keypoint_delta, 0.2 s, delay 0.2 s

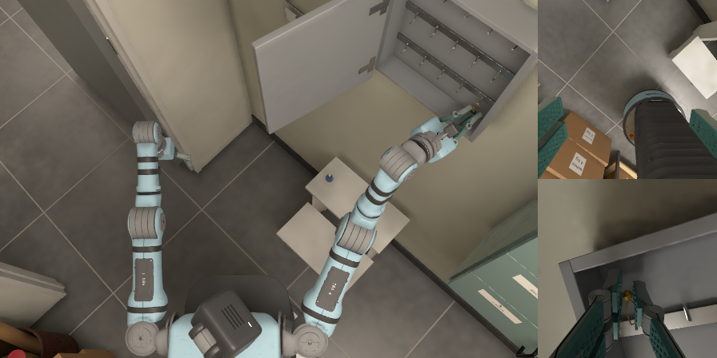R 380 1046 523, 77 25 59, -53 -28 80, 11. L -414 1414 571, 0 100 0, 100 0 0, 120. Camera 2444, -7 94 34, 100 7 0

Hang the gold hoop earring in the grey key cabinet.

R500502501497499503501502496 L500500500
